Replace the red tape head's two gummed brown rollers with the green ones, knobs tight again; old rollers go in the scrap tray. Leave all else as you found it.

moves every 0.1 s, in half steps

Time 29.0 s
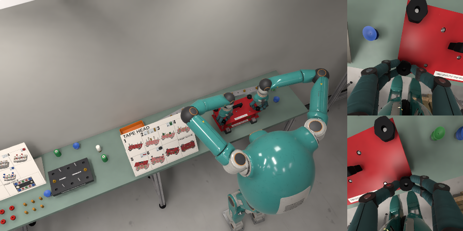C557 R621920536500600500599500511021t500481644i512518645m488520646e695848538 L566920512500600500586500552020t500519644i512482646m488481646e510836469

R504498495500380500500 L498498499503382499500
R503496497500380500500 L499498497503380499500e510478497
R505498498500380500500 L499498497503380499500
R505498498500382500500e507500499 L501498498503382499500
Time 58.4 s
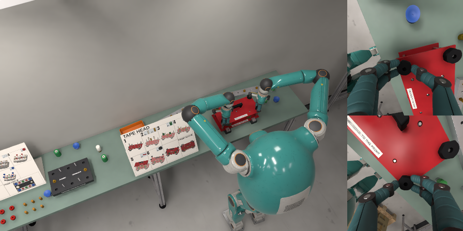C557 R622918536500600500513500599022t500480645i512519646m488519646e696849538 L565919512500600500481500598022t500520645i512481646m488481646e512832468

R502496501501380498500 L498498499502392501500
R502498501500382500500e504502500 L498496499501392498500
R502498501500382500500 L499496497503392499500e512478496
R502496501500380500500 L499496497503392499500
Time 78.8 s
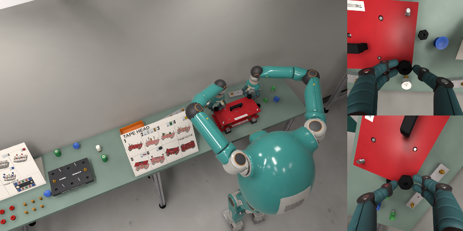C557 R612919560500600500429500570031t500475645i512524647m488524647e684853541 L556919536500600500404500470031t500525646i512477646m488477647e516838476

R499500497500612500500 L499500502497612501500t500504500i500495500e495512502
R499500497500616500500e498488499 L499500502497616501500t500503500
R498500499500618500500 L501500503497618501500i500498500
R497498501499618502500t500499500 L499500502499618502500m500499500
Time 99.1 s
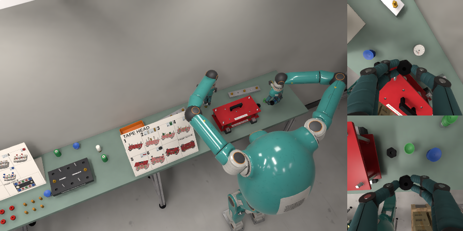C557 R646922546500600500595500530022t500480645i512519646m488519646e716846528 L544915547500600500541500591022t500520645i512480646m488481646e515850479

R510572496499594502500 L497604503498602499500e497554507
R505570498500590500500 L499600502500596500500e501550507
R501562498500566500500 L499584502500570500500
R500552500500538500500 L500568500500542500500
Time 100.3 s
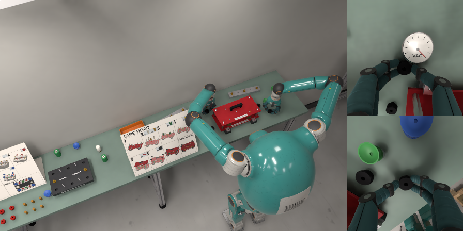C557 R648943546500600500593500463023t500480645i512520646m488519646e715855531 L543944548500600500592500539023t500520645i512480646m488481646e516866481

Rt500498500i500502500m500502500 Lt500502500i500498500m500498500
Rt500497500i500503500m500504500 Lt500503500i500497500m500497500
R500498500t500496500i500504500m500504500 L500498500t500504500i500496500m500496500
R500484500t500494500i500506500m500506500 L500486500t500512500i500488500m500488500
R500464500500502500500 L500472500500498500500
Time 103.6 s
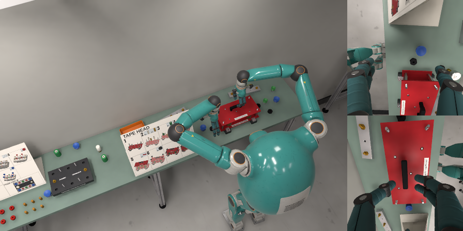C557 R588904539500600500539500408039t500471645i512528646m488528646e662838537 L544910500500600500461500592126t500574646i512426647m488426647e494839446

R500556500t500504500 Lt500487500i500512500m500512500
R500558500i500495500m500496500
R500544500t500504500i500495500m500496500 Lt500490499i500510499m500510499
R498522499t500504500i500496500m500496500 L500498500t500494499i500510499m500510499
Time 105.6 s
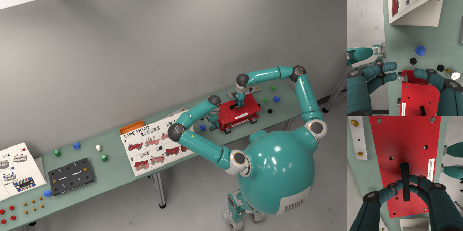C557 R588911539500600500538500408009t500488643i512514646m488514646e661841538 L544910500500600500461500592029t500524629i512478630m488478631e494839446

R499464502
R502458501
R508454501 L500500500
R523452507
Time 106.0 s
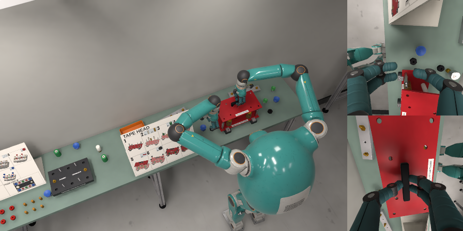C557 R588903540500600500538500408009t500488643i512514646m488514646e663837537 L544910500500600500461500592028t500523629i512478630m488478631e494839446

R544458514
R567474521
R585488524500500500500
R599498527e593498494 L500498500
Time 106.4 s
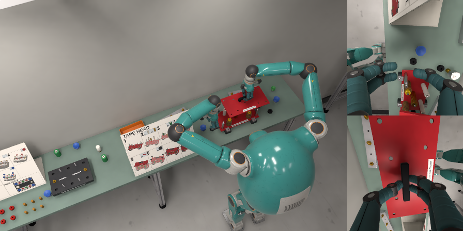C557 R602897544500600500538500408009t500488643i512514646m488514646e676835537 L544910500500600500461500592028t500523629i512478630m488478631e494839446

R606498530e598498488
R610496532e600502482
R612498532e598508477 L504500502
R613496535e594506469 L523498512
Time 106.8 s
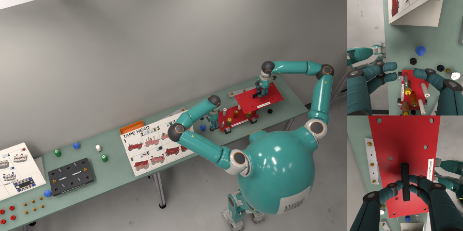C557 R625897550499600500538500408009t500488643i512514646m488514646e698836533 L544909500500600500461500592028t500523629i512478630m488478631e494839446

R611496534e590506463 L544498524
R614500533e583508460 L563502536
R612498532t500536474i500464478m500465479 L576500546
R610496532 L587500551e561492583
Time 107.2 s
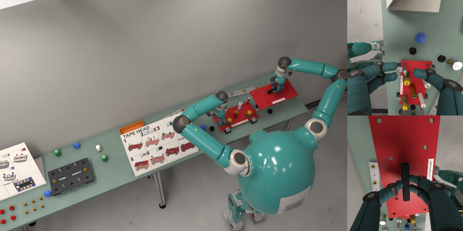C557 R647897557499600500538500408009t500488643i512514646m488514646e717837524 L555909506500600500461500592028t500523629i512478630m488478631e501838459

R606498532 L589504551
R596496528 L580510548
R587496525 L567520538
R575496522 L540532523502500501500
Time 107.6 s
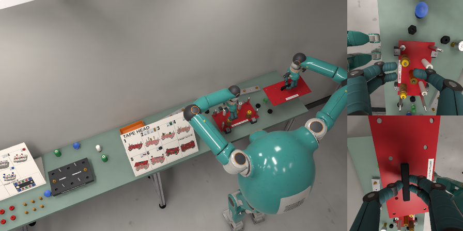C557 R669898563499600499538500408009t500488643i512514646m488514646e728839516 L573911517500600499461501592028t500523629i512478630m488478631e515839475

R565496520 L515540510
R552496515 L504528502
R542494513
R525496508t500536475
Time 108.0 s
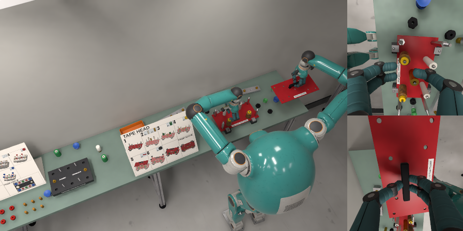C557 R683897567499600499538500408009t500488643i512514646m488514646e733840512 L576917519500600500461500592028t500523629i512478630m488478631e517842478

hold
R499496497501500498500
hold
hold
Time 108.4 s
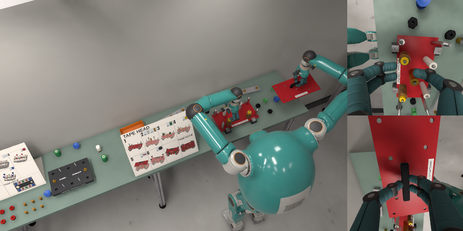C557 R684898568500600500538500408009t500488644i512514646m488514646e733840511 L576917519500600500461500592028t500523629i512478630m488478631e517842477

R500496500 L498520499
L498542499
L498548499
L498538499
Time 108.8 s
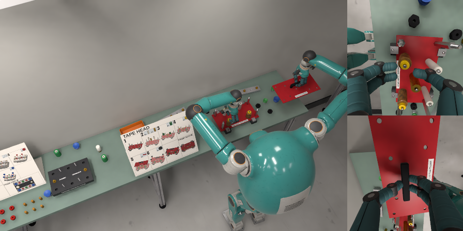C557 R684898568500600500538500408009t500488644i512514646m488514646e733841511 L576924519500600500461500592028t500523629i512478630m488478631e517845479

L500528500
L501520498
L500510500
hold
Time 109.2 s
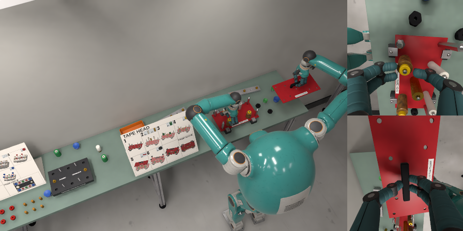C557 R684898568500600500538500408009t500488644i512514646m488514646e733840511 L576928519500600500461500592028t500523629i512478630m488478631e517848479

hold
Rt500535476m500465478
Lt500497500i500504500m500505499
Lt500496500i500505500
Lm500505500
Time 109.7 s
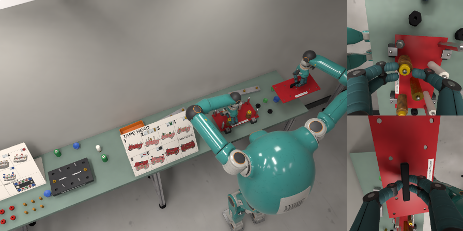C557 R684898568500600500538500408009t500488644i512514646m488514646e733840511 L576928519500600500461500592022t500521629i512481630m488482630e517848479

Lt500497500i500505500m500505500
Lt500497500i500505500m500505500
Lt500497500i500505500m500505500
Lt500496500i500505500m500505500
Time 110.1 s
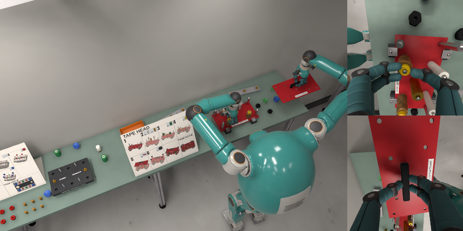C557 R684898568500600500538500408009t500488644i512514646m488514646e733840511 L576928519500600500461500592014t500518630i512486631m488487631e517848479

Lt500501500i500500501m500500501
Lt500499499i500501499m500501499
L498502499t500497498i500503498m500502498
L498500499t500495497i500504497m500504497
L500492500
L500484500t500497499i500504499m500504499
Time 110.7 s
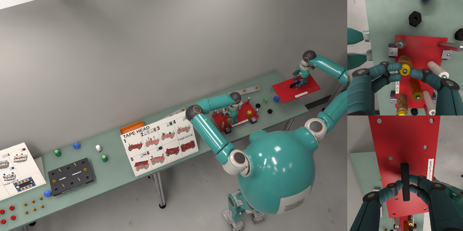C557 R684898568500600500538500408009t500488644i512514646m488514646e733841511 L576928519500600500461500592013t500517629i512486630m488487630e517848479

L500480500
L500478500
L499470502500496500500i500504498m500503498
L496462509500490500500
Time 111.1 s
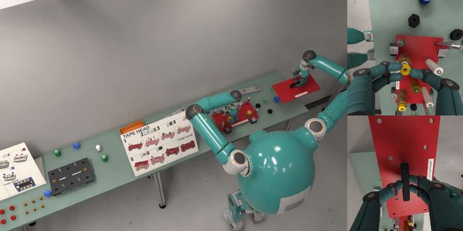C557 R684898568500600500538500408009t500488644i512514646m488514646e733840511 L576923519500600500460500592013t500517630i512487631m488488631e516845478

L487466538500482500500e510482502
Rt500535477i500463477m500464478 L480476570500472500500e521492513
L474488595500466500500e531508525
L468498610500460500500e540518534
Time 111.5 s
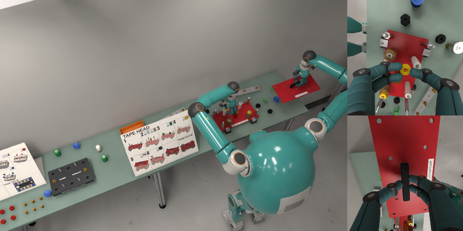C557 R684897568500600500538500408009t500488644i512514646m488514646e733840511 L573917530500600500447500585013t500517630i512487631m488488630e521844481

L466510616501458498500
L467520614502458501500t500496498
L472548601502458501500t500495497m500503498
L477576583502458501500i500504497
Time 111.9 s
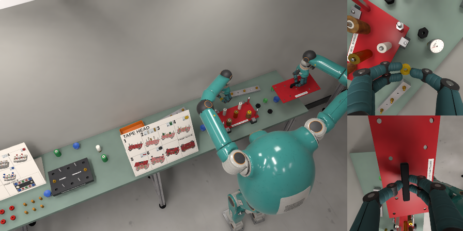C557 R684897568500600500538500408009t500488644i512513646m488514646e733841511 L565923557500600499421501561013t500517630i512487631m488488630e534852490

L484594556502462501500
L490594530504466502500
L495580513504476502500
L498562504502486501500
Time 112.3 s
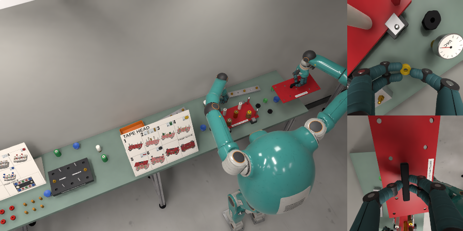C557 R684898568500600500538500408009t500488644i512513646m488514646e733841511 L563940565500600499409501541013t500517630i512487630m488488630e543866495

L500542500t500496498i500503498m500502499
L500528500502498501500
L500512500i500503499
hold
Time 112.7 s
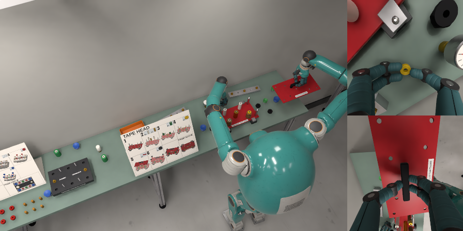C557 R684897568500600500538500408009t500488644i512513646m488514646e733841511 L563948565500600500407500537013t500517629i512487630m488488630e544870495

hold
hold
Lt500498499i500502499m500501499
Lt500501500i500500499m500501500
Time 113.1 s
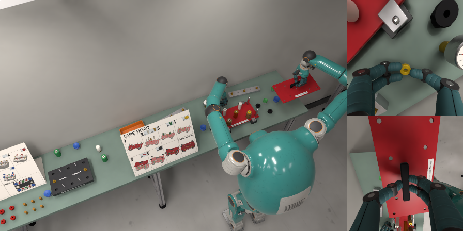C557 R684898568500600500538500408009t500488644i512513646m488514646e733841511 L563948565500600500407500538013t500517629i512486630m488488630e544870495

L500498500t500502500i500498500m500498500
Lt500503500i500497500m500497500
Lt500505500i500493500m500492500
L500498500t500505500i500493500m500492500
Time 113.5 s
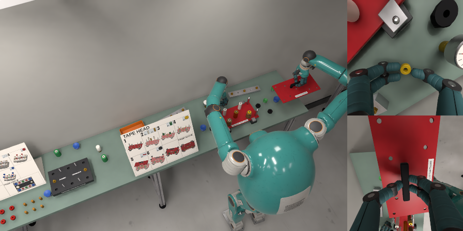C557 R684898568500600500538500408009t500488644i512513646m488514646e733841511 L563948565500600500407500538021t500521630i512482630m488483630e544870495

Rt500535478i500463476m500464477 L500486500t500503500
L501470498
L501452498500508500500
L504436495500516500500
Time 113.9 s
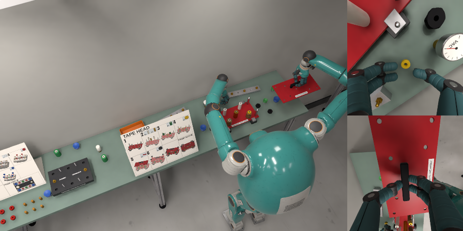C557 R684898568500600500538500408009t500487644i512513646m488513646e733841511 L563942565500600500408500540027t500523629i512478630m488479630e543866495

L513418488500524500500
L529408477498532499500
L551412465498536499500
L572428451500536500500
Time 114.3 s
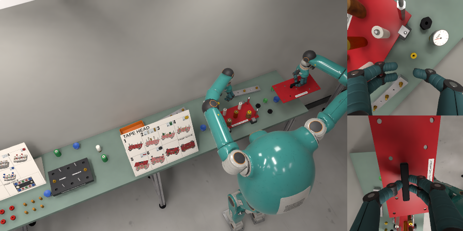C557 R684898568500600500538500408009t500487644i512513646m488513646e733841511 L572922559500600500421500562028t500523630i512478630m488479630e539854493

L586454442500536500500
L593476436497538501500
L596492433497538501500
L596498433498536499500
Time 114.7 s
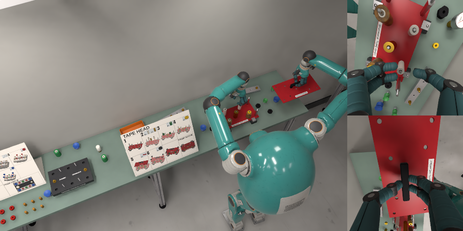C557 R684898568500600500538500408009t500487644i512513646m488513646e733841511 L592917545499600500441500581028t500523630i512478630m488479630e540847492

L588502438498532499500
L578500445500530500500
L563500456500524500500
L548500468498518499500
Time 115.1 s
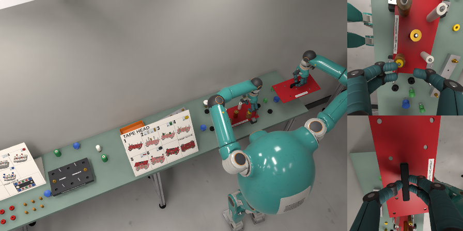C557 R684898568500600500538500408009t500487644i512513646m488513646e733841511 L607917534499600500459499591028t500523630i512478630m488479630e546845493

L525500482499510497500
L507500494
L498500499500500500500
hold
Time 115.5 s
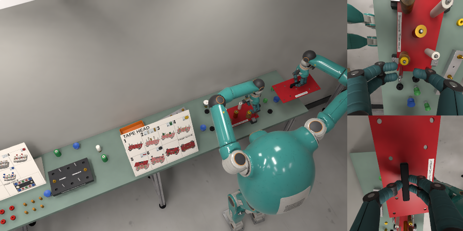C557 R684898568500600500538500408009t500487644i512513646m488513646e733841511 L609917533500600500461500592028t500523630i512478630m488479630e547845493

L500504500
L500522500
L501542498
L499546497
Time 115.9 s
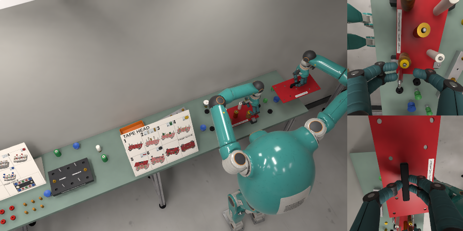C557 R684898568500600500538500408009t500487644i512513646m488513646e733841511 L609923533500600500461500592028t500523630i512478630m488479630e548847494

L500540500
L500530500
L500522500
hold
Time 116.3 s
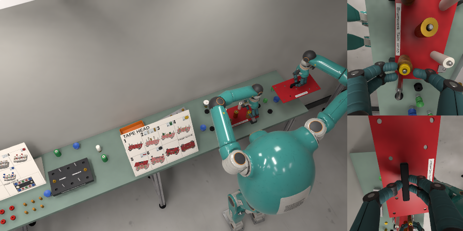C557 R684898568500600500538500408009t500487644i512513646m488513646e733841511 L609929533500600500461500592028t500523630i512478630m488479630e548851495

L500502500
hold
hold
Lt500493500i500505500m500505500
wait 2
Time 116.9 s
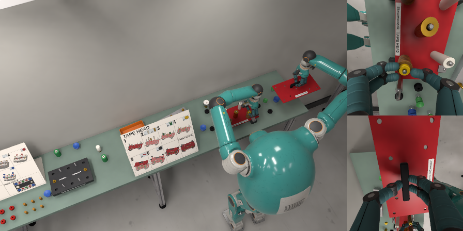C557 R684898568500600500538500408009t500487644i512513646m488513646e733841511 L609929533500600500461500592018t500518630i512482630m488482630e548852495

Lt500497500i500505500m500505500
Lt500498500i500505500m500505500
Lt500503499
Lt500503500i500499500m500505501
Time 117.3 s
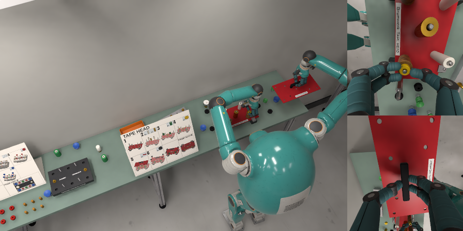C557 R684898568500600500538500408009t500487644i512513646m488513646e733841511 L609928533500600500461500592014t500517630i512485631m488487630e548851495

L498502499m500505500
Lt500499500i500501500m500500499
Lt500496499i500504499m500501499
Lt500494497i500505498m500502498
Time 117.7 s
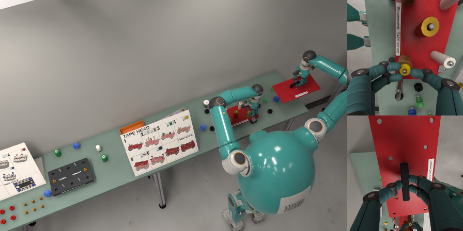C557 R684898568500600500538500408009t500487644i512513646m488513646e733841511 L610929533500600500461500592014t500518629i512485631m488488631e548852495

Lt500496498
L498496499
L498488499t500497499i500505498m500503498e501486498
L498480499m500504498
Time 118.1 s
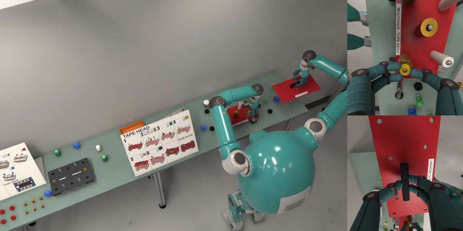C557 R684898568500600500538500408009t500487644i512513646m488513646e733841511 L609927533500600500461500592013t500517629i512485631m488488631e548850495

L498480499t500496498
L498476499500504500500i500505497
L500466500500510500500
L491462511500524500500t500498499i500504498m500502499
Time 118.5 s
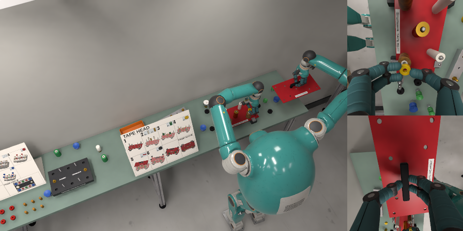C557 R684897568500600500538500408009t500487644i512513646m488513646e733841511 L609921533500600500467500594013t500517629i512485631m488488630e548847494

L471470534497542501500
L451480558497560501500
L434492577498576499500
Rt500535479m500464476 L424502586498582499500t500497498m500503498
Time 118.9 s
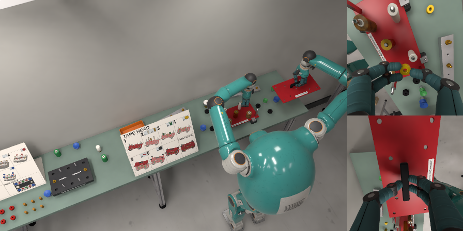C557 R684898568500600500538500408009t500487644i512513646m488513646e733841511 L600918544500600499506501600013t500517629i512485631m488488630e546849494

L427508585499582502500t500496498i500505497
L436524578499582502500
L449560561500584500500t500495498i500506497m500504498
Rt500537476m500466477 L464590541500584500500
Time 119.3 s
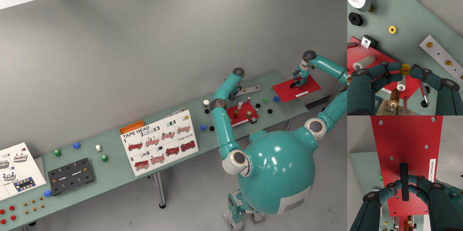C557 R684898568500600500538500408009t500486645i512512646m488512645e733841511 L585927562501600499568500574013t500517629i512485631m488489630e550858496

L483600521502578501500
L497590507502564501500
L500570500502542501500
L500550500502524501500t500496499
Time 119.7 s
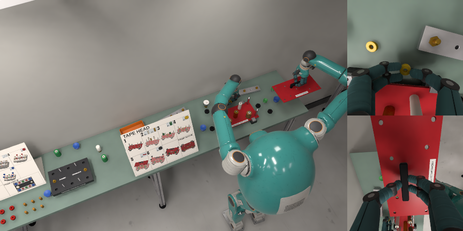C557 R684897568500600500538500408009t500486645i512512646m488512645e733841511 L583944563500600500591500541013t500517629i512485631m488489630e553870497

L500534500t500497499i500505498m500503499
L503522499
L500510500m500502499
hold
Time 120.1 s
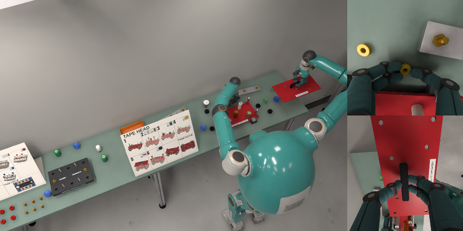C557 R684897568500600500538500408009t500486645i512512646m488512645e733841511 L583948563500600500592500539013t500517629i512486631m488489630e554873497

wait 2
Lt500498499i500503498m500501499
L500498500t500499500i500501500m500501500
Lt500501500i500499500m500499500
Lt500503500i500497500m500497500
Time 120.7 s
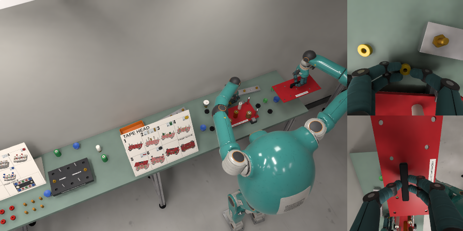C557 R684898568500600500538500408009t500486645i512512646m488512645e733841511 L583948564500600500592500539013t500518630i512485631m488489631e554873497

Lt500504500i500496500m500496500
L501496498t500506500i500493500m500491500
L501484498t500504500m500492500
L500468500500498500500t500502500
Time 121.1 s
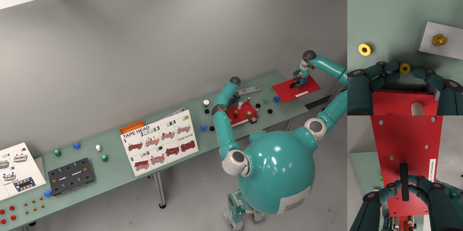C557 R684898568500600500538500408009t500486645i512512646m488512645e733841511 L583947563500600500592500539026t500523630i512479631m488481631e553872497

L501450498500482500500m500497500
L499432493500462500500
L496412479500440500500i500500499
L493402463500424500500
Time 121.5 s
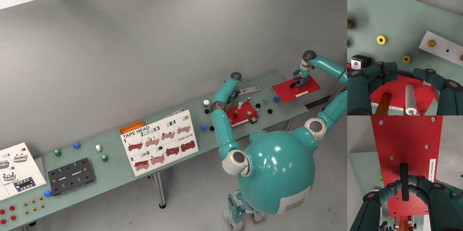C557 R684898568500600500538500408009t500486645i512512646m488512645e733841511 L583932562500600500579500562028t500524630i512478631m488478631e549863496

L490410440503416499500
L486426417501414498500
Ri500465477m500467478 L482452396501412498500
L481474387500412500500e419448450
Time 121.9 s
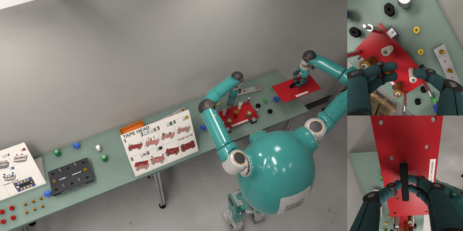C557 R684898568500600500538500408009t500486645i512512646m488512645e733841511 L581916545500600501527499596028t500524630i512478630m488478631e531849489

L480490388498418499500
L483496398499424497500
L487502415499438497500
L490502435498454499500
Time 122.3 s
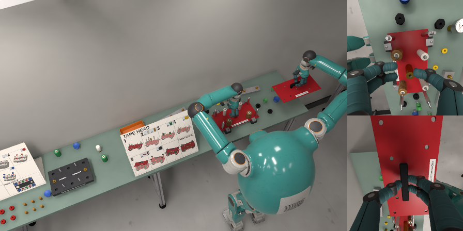C557 R684898568500600500538500408009t500486645i512512646m488512645e733841511 L577915523500600501472499596028t500524630i512478630m488478631e518842479

L493502465498474499500
L498502488498490499500
hold
hold
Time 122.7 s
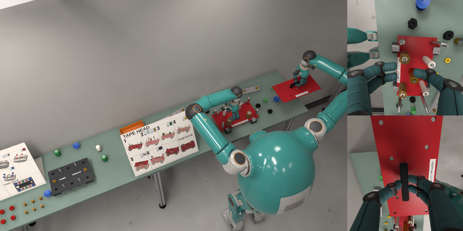C557 R684898568500600500538500408009t500486645i512512646m488512645e733841511 L576915519500600500461500592028t500524630i512478630m488478631e516841477

hold
Lt500504505i500495505m500495505
Lt500519514i500480514m500480514
Lt500536517i500462517m500461517
